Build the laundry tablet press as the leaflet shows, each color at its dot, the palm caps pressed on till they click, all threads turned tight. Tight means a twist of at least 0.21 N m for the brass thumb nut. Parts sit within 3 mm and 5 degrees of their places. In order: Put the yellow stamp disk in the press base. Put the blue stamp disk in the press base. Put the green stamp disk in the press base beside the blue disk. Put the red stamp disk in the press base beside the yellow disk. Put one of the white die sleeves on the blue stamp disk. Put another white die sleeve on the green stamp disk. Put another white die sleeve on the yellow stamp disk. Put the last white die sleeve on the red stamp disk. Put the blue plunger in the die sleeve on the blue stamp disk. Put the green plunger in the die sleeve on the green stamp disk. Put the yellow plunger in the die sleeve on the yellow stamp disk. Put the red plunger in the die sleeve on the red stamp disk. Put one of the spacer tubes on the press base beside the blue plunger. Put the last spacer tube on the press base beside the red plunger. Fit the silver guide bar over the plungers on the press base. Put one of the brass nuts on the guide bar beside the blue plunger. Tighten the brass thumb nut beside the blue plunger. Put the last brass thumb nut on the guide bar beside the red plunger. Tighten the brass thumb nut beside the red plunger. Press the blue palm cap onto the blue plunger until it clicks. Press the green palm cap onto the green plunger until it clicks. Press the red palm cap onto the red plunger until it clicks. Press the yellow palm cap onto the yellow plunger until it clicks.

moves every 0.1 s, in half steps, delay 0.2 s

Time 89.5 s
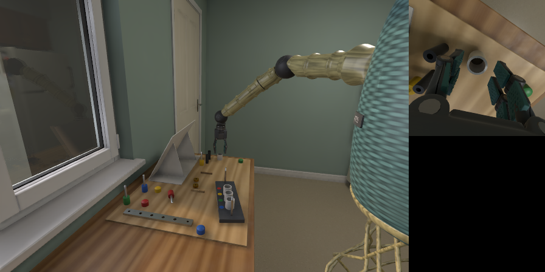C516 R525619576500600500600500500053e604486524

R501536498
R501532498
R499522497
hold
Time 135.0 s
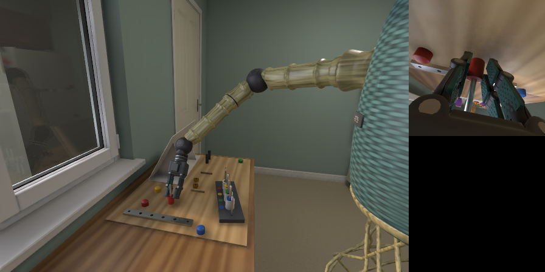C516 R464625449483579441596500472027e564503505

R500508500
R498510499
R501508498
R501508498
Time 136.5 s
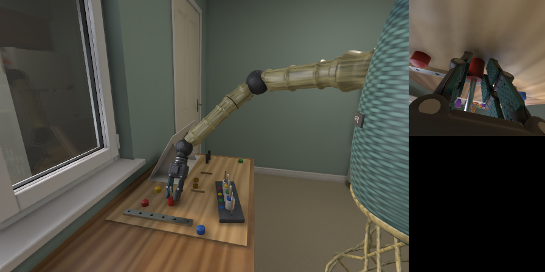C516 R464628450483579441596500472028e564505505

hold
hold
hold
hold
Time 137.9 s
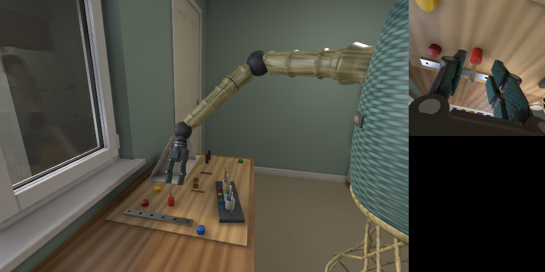C516 R466606455491595469597502477028e557473499

R480492430547492489500e403452387
R487508445530494492500e428476411
R492516470e457492446
R497512491503500499500e481500478
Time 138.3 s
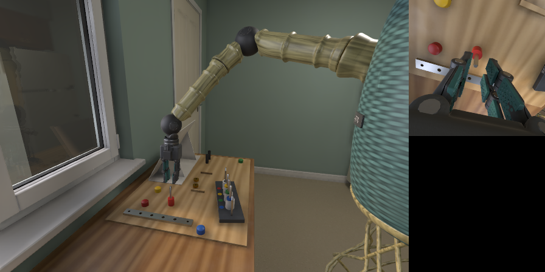C516 R463604444499600497598500482026e540461479

R501506498e495502494
Re498498496
hold
R499498497
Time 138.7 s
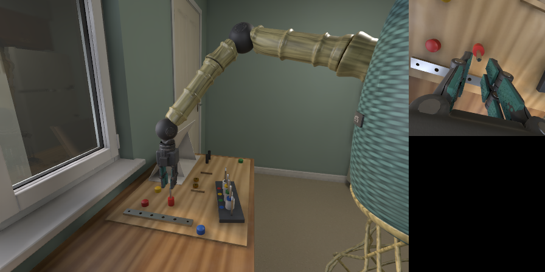C516 R462606442500600500598500482026e537461476

hold
R500510500
R499522497
R499540494
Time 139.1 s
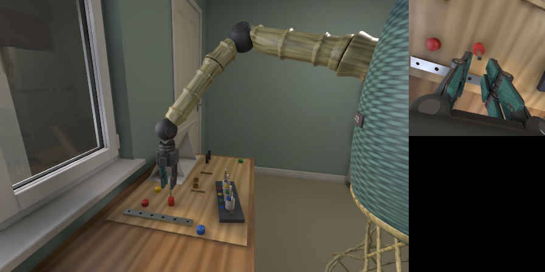C516 R462606441500600500598500482026e537461475

R499550494
R499546497e489536498
R500530500
R503514499
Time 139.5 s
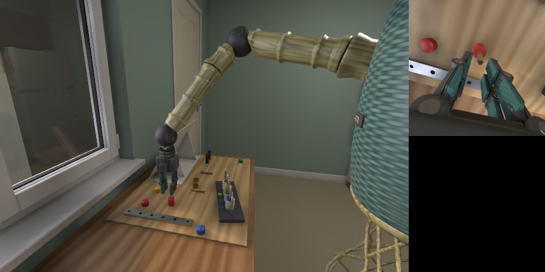C516 R462615441500600500598500482026e534468474

hold
hold
R500498500500500500474
R500500500
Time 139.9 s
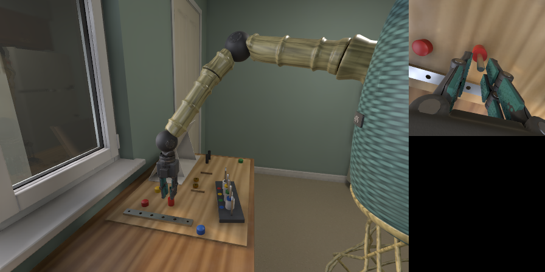C516 R462618440500600500598500482026e533469474

hold
hold
hold
hold
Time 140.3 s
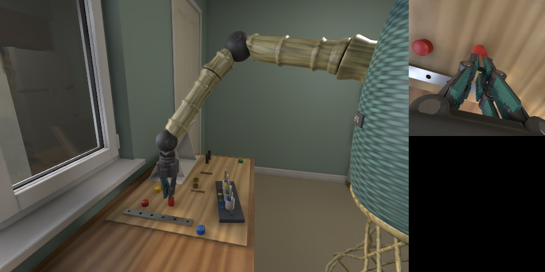C516 R462618441500600500598500482009e533469474

R509490504
R520480509
R547468520500498500500
R572464530
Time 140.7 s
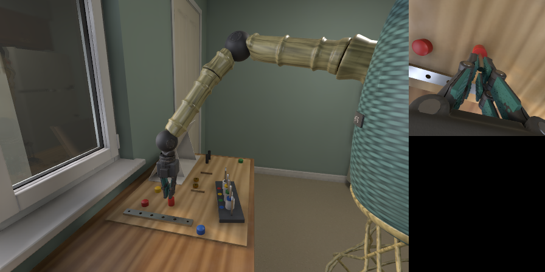C516 R463617441500600500598500482009e535467475

R586460537500494500500e554440542
R594462540500490500500e560446546
R597464543499490497500e565448547
R598466541499490497500e565450543
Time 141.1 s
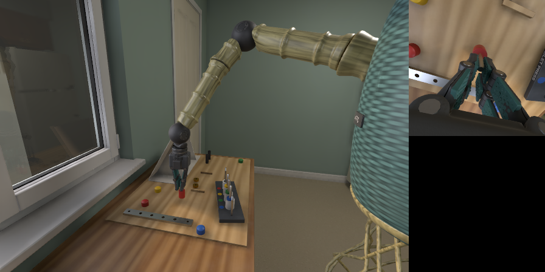C516 R478609448499600500599501486009e545454483

R600468542501490498500e568452539
R600470542501488498500
R600472542500488500500
R599478544500490500500
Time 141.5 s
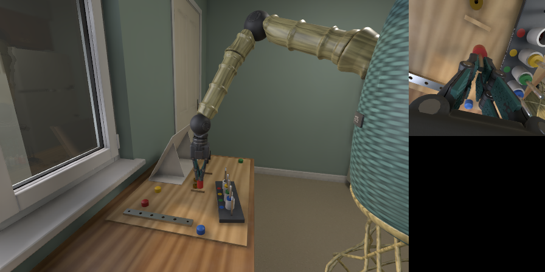C516 R500602457499600500600501493009e560443491

R594488540501492498500e568474535
R584498536501494498500
R560510526
R530516513
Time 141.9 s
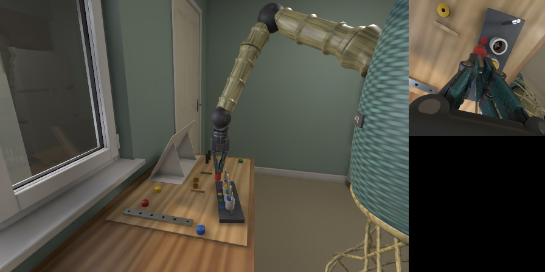C516 R520598466499600500600501500009e575437498

R509514504
hold
hold
R501498498
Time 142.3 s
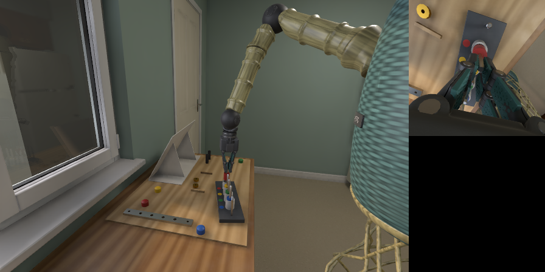C516 R526601469499600500600501501009e576438499

hold
R499502497
R499506497
R501508498
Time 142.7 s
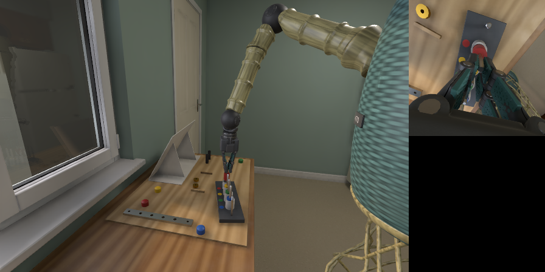C516 R527601469499600500600501501009e575438499

R500508500
R500510500
R500510500
R500510500
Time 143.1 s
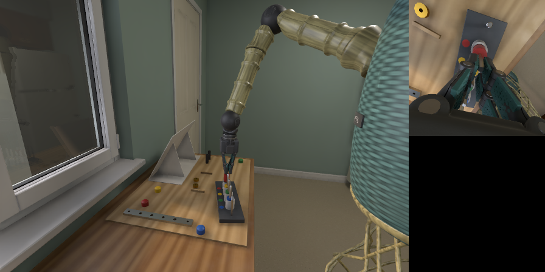C516 R527603469499600500600501501009e574439499

R501510498
R501510498
R498508499
R498508499
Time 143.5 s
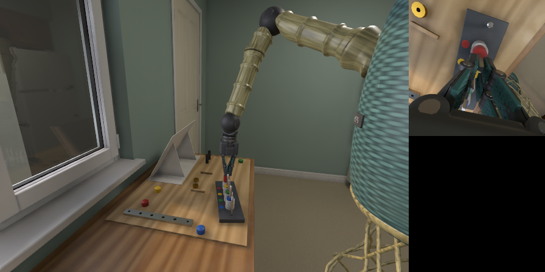C516 R527605469499600500600501501009e572441499

R500510500e500514507
R501510498e500514507
R501510498e494510501
R500510500
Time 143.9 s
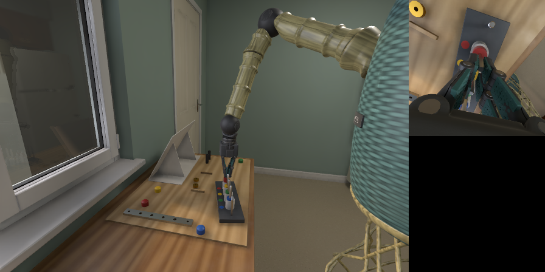C516 R526607469499600500600501501009e572443500

R498508499
R499504497
hold
hold
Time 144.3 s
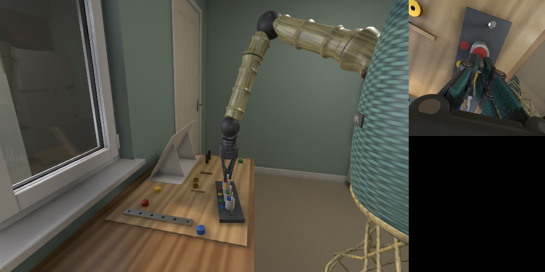C516 R526610469499600500600501501009e570444499

R500500500
R500500500500500500516
hold
hold
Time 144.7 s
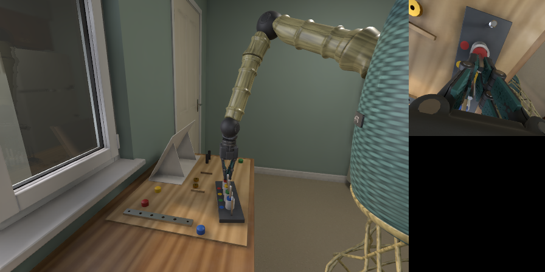C516 R527610469499600500600501501015e570444499

hold
R500496500
R500486500
R501472498
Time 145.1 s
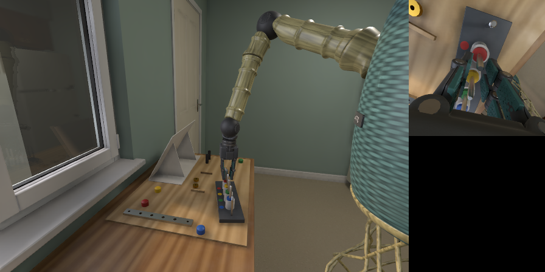C516 R527610469499600500600501501025e570444499

R499452497
R499438502e541460504
R494446515
R491470535
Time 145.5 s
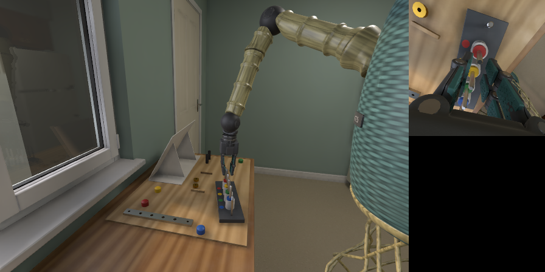C516 R526600469499600501600501501025e576437499

R485490565
R476500588e549526538
R473504598e550540544
R473506603
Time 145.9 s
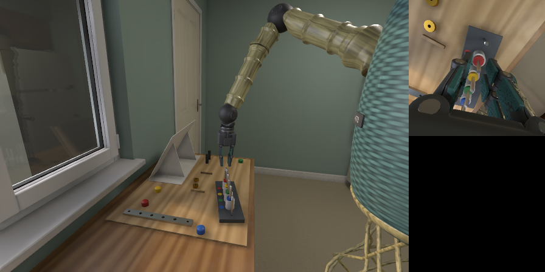C516 R523596482499600500600501501025e586438505

R473506603500500500500
R474508601500500500511
R471508602e523544526
R473508603e517544521
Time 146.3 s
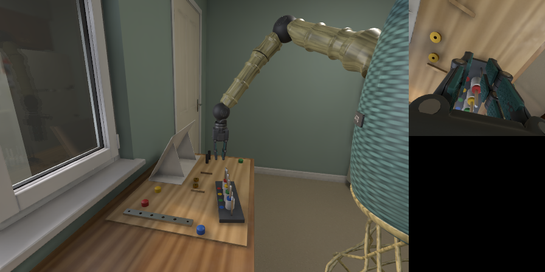C516 R517598504500600499600500501029e594447513

R473510603503502499500e509546518
R473512603
R471514602
R472516600
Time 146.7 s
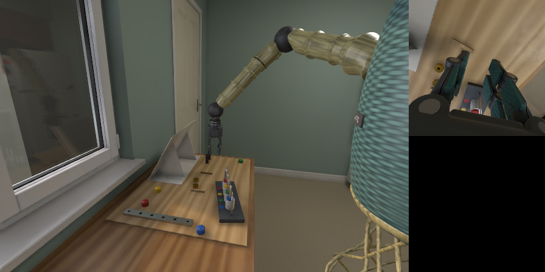C516 R512600527501600500600499500036e597458517

R472522600
R473528598
R477536586
R480542571
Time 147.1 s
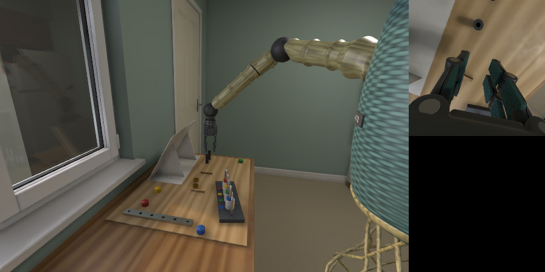C516 R506605549501600499600499500036e593470518

R488540543502500501500
R493530517
R496516502
hold
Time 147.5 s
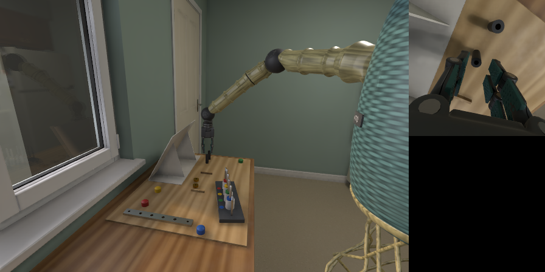C516 R504613560501600499600499500036e588480518

hold
hold
Re505506503
Re516516509
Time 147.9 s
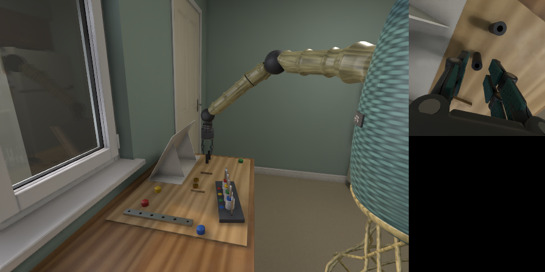C516 R503614559500600500600500500036e588481518

Re527528514
Re534530514
Re530532513
Re526530511
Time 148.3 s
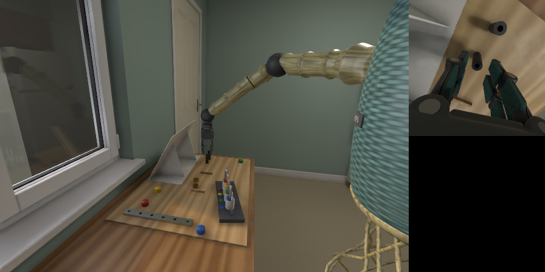C516 R503614559500600500600500500036e593486520

Re528534512
hold
hold
hold
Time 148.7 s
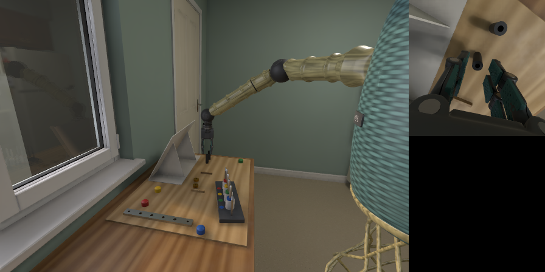C516 R504614559500600500600500500036e598491522

R499498497
hold
hold
hold
R499506497
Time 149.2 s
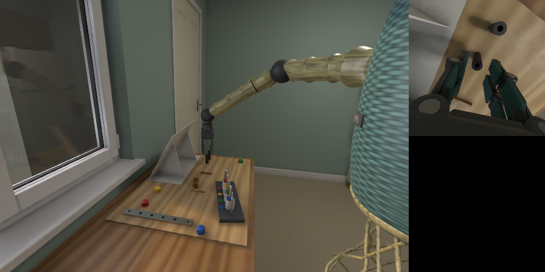C516 R503614559500600500600500500036e598491522

R499516497
R501530498e504538501
R501540498500502500500e503542499
R502536501e495528497
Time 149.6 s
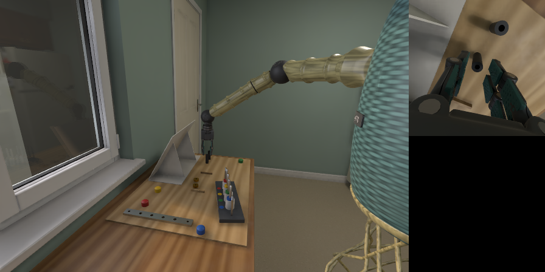C516 R503617559500600500600500500036e598495522

R498522499
hold
hold
R499498497
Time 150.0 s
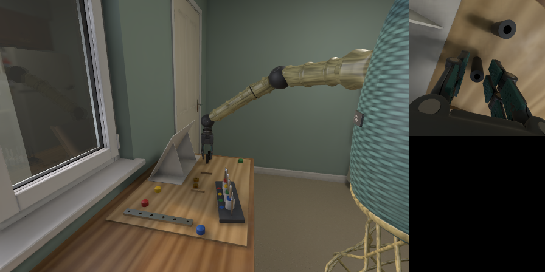C516 R503623559500600499600500499036e597499521

R500500500500500500464
hold
hold
hold
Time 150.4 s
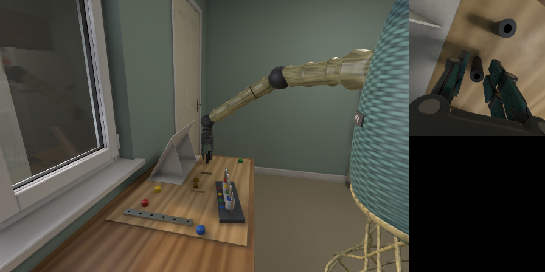C516 R503623560500600499600500499022e597499521

hold
hold
hold
hold
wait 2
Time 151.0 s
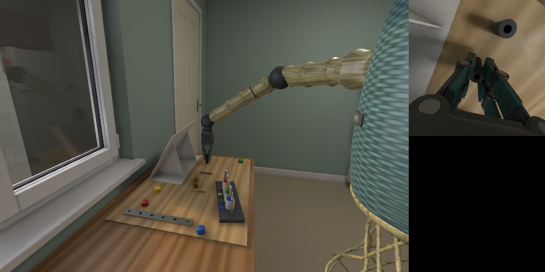C516 R503623559500600500600500499016e597499521

R499498497
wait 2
R499484497
R499468497
R499446497
R502434494
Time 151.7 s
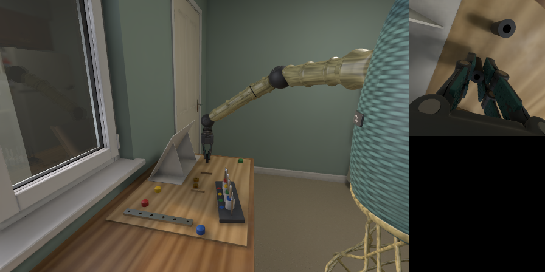C516 R503620559500600500600500499015e598497522

R503444478e528470509
R506462456
R513472429
R514472405
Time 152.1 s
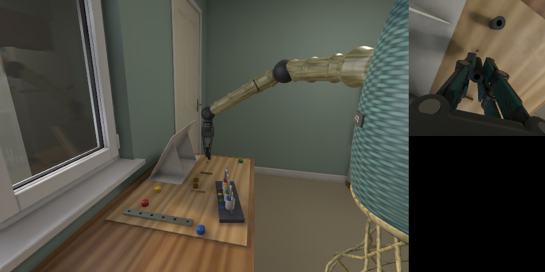C516 R504609555500600500600500499015e603490524

R518474393e530468506
R519474392e528474505
R519474392e522474503
R518476393e516476501
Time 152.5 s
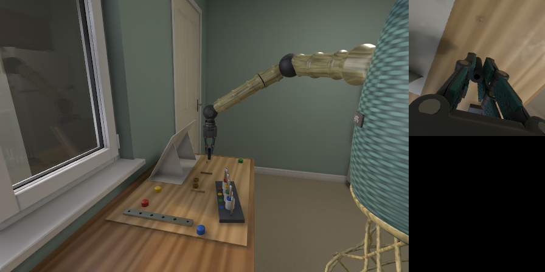C516 R508604534500600501600500499015e610483525

R517476390e516482501
R518476389e512484501
R517474390e501482498
R517474390498498499500e495482497
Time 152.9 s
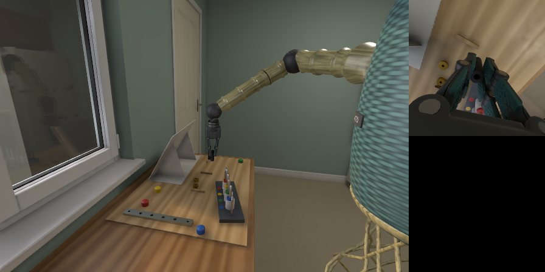C516 R512599511500600500600500499015e614478525

R516476392e491484496
R518478393e486484495
R518476393e480484494
R518476393e474484492
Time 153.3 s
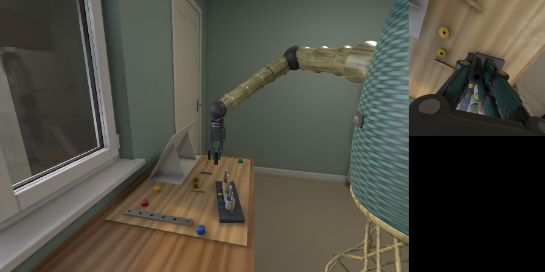C516 R516593485500600500600500500015e612474524

R519476392e472486491
R518476393500500500500e466484489
R518476393e459484486
R518474393e453484484
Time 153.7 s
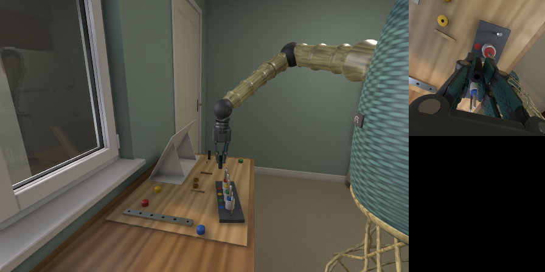C516 R519589465500600501600500500015e606470522

R518478393e446486480
R518480393498498499500e442486479
R518488393e432492472
R517500398e425498468
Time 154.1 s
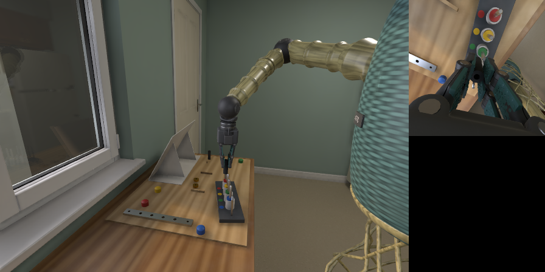C516 R523584442500600501600500501015e595467518

R515530415500500500500e427518472
R509550438e433536473
R507552466
R504536488
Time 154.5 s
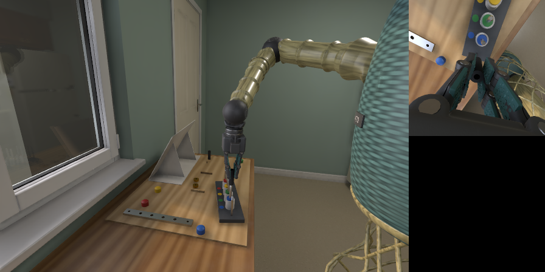C516 R526590422500600501600500501015e578470512

R502518497
hold
hold
hold
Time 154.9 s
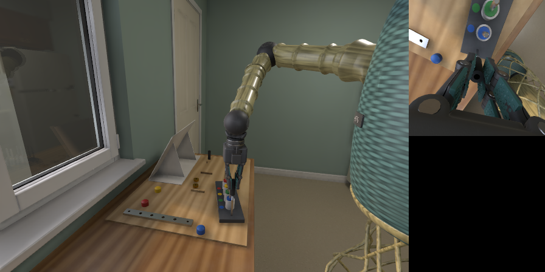C516 R526594422500600500600500501015e576473511

hold
hold
R499500502
hold
hold
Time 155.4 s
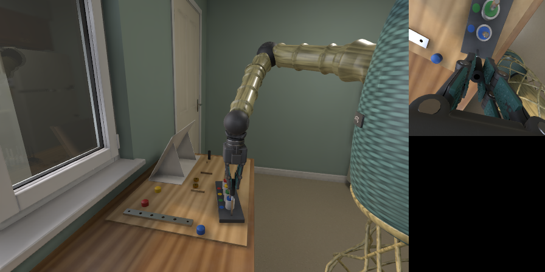C516 R526594422500600501600500501015e576473511

hold
R500502500
R502506501
R502510501
R501510498
R501510498
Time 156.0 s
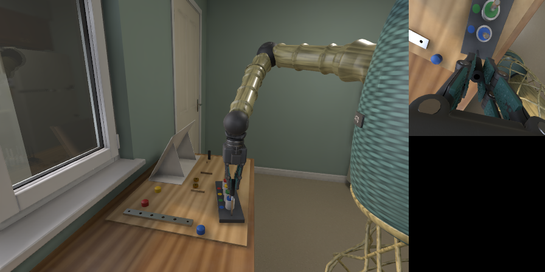C516 R526595422500600501600500501015e576473511

R501512498
R500512500
R500518500
R500522500498492499500e497518501
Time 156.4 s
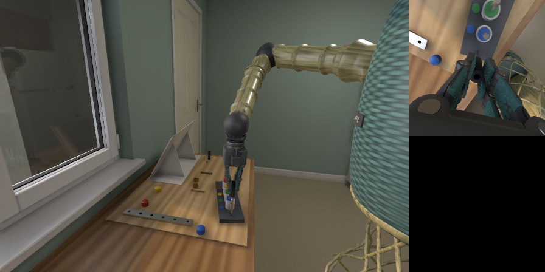C516 R526596422499600501600501501015e575474511

R500500500500500500500
hold
hold
hold
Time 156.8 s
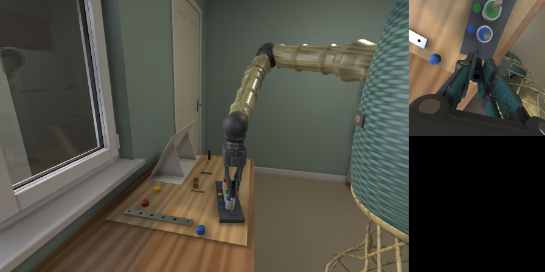C516 R526596422499600501600501501015e575474511

hold
hold
R501494498
R503490499
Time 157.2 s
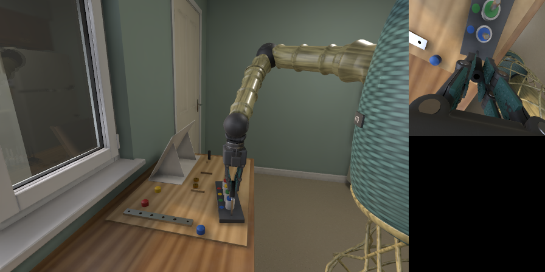C516 R526596422500600501600500501015e575474511

R501490498
hold
hold
hold
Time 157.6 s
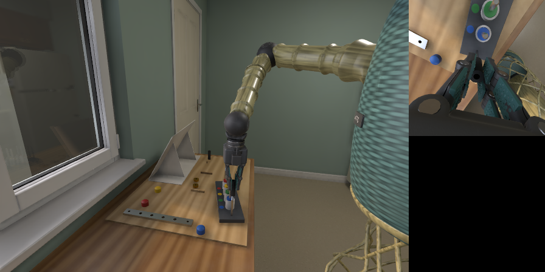C516 R527595422499600501600501501015e576473511

R500502500
R501502498
R501506498
R501508498
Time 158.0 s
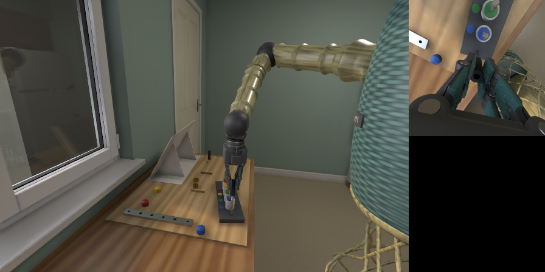C516 R527595422500600501600500501015e575473511

R500510500
R500512500
R500512500
R501510498
